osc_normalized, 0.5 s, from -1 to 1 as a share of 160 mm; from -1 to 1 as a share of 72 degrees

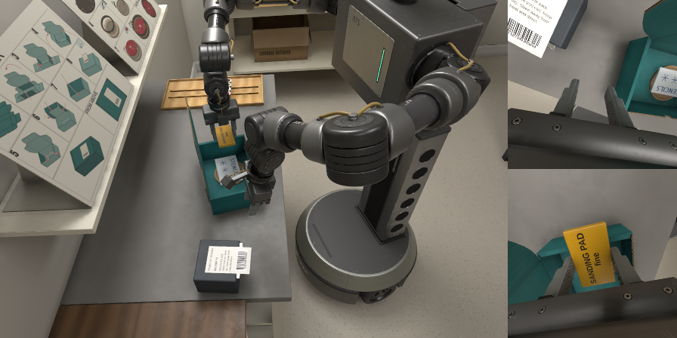R 524 -141 113, 0 0 -100, -100 8 0, 54. L 538 183 141, 20 -9 -98, -9 -99 8, 40. Base. Camera 677 764 943, -17 -65 -74, -95 32 -6

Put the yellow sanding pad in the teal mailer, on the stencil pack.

[0.067, 0.325, -0.044, 0.000, 0.000, 0.000, 0.06, 0.000, 0.000, 0.000, 0.000, 0.000, 0.000, 0.27, 0.000, 0.000, 0.000]
